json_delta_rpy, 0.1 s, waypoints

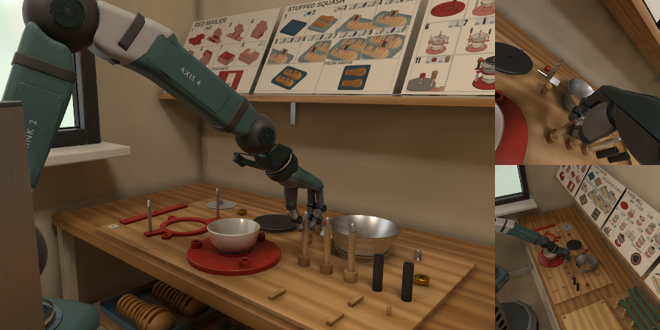R 368 -448 103, 5 -7 -100, 54 -84 9, 6, tips 15 35 124, 24 57 125, 7 56 125. Base. Camera -472 -366 382, 98 4 -18, 4 -100 0

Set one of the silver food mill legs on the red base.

{"arm": {"position": {"x": 0.0, "y": 0.0, "z": 1.9}, "rotation": {"roll": 0.0, "pitch": -0.1, "yaw": 0.1}, "grip": 0.00, "thumb": {"thumb_x": 0.6, "thumb_y": 9.9, "thumb_z": -3.2}, "index": {"index_x": -1.1, "index_y": -5.0, "index_z": -1.8}, "middle": {"middle_x": -0.7, "middle_y": -5.5, "middle_z": -2.5}}}
